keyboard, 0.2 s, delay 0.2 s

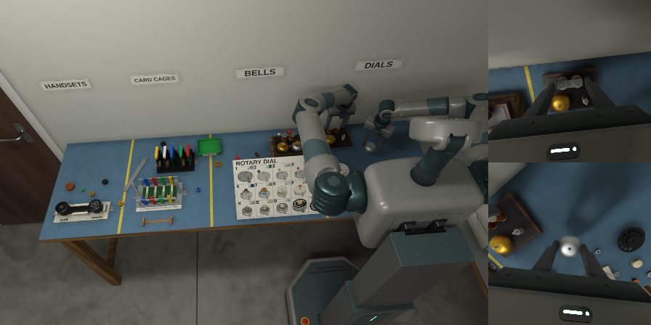R 606 1345 1047, 0 100 -1, 81 0 -59, 57. L 453 1353 1196, -2 99 12, 99 0 11, 76. Base. Camera 1421, -2 81 58, 100 2 0

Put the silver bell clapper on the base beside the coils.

R> x10 L> a16 r30 s19 e1 x40
